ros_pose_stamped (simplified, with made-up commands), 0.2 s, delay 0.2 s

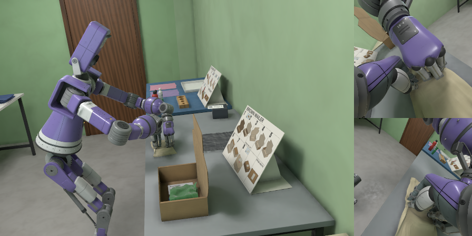R 432 -8 18, 0 1 -100, -1 100 1, 0, tips 15 38 124, 23 50 125, 5 50 126, -12 47 122. L 509 -8 17, 0 -1 -100, -1 100 -1, 0, tips 16 -39 124, 22 -50 126, 4 -51 125, -12 -47 122. Base. Camera 492 -1744 779, 5 94 -33, 99 -8 -9
right_pose: {position: {x: 0.4322, y: -0.0075, z: 0.0183}, orientation: {x: 0.003, y: -1.000, z: -0.007, w: 0.000}}
right_gripper: {position: 0.0000}
right_thumb: {thumb_x: 0.0146, thumb_y: 0.0382, thumb_z: 0.1244}
right_index: {index_x: 0.0227, index_y: 0.0500, index_z: 0.1254}
right_middle: {middle_x: 0.0054, middle_y: 0.0496, middle_z: 0.1256}
right_ring: {ring_x: -0.0124, ring_y: 0.0467, ring_z: 0.1216}
left_pose: {position: {x: 0.5092, y: -0.0082, z: 0.0175}, orientation: {x: -0.004, y: 1.000, z: -0.006, w: 0.001}}
left_gripper: {position: 0.0000}
left_thumb: {thumb_x: 0.0157, thumb_y: -0.0386, thumb_z: 0.1238}
left_index: {index_x: 0.0222, index_y: -0.0505, index_z: 0.1257}
left_middle: {middle_x: 0.0042, middle_y: -0.0510, middle_z: 0.1250}
left_ring: {ring_x: -0.0120, ring_y: -0.0469, ring_z: 0.1220}
base: {forward: 0.0000, left: 0.0000, turn_left: 0.000}

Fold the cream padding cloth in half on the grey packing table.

right_pose: {position: {x: 0.4320, y: -0.0086, z: 0.0464}, orientation: {x: 0.003, y: -1.000, z: -0.007, w: 0.001}}
right_thumb: {thumb_x: 0.0189, thumb_y: 0.0691, thumb_z: 0.1097}
right_index: {index_x: 0.0187, index_y: 0.0326, index_z: 0.1165}
right_middle: {middle_x: 0.0050, middle_y: 0.0384, middle_z: 0.1195}
right_ring: {ring_x: -0.0123, ring_y: 0.0470, ring_z: 0.1220}
left_pose: {position: {x: 0.5104, y: -0.0079, z: 0.0461}, orientation: {x: -0.004, y: 1.000, z: -0.006, w: 0.001}}
left_thumb: {thumb_x: 0.0189, thumb_y: -0.0671, thumb_z: 0.1102}
left_index: {index_x: 0.0181, index_y: -0.0297, index_z: 0.1154}
left_middle: {middle_x: 0.0050, middle_y: -0.0428, middle_z: 0.1209}
left_ring: {ring_x: -0.0120, ring_y: -0.0476, ring_z: 0.1220}
base: {forward: 0.0000, left: -0.0002, turn_left: 0.000}
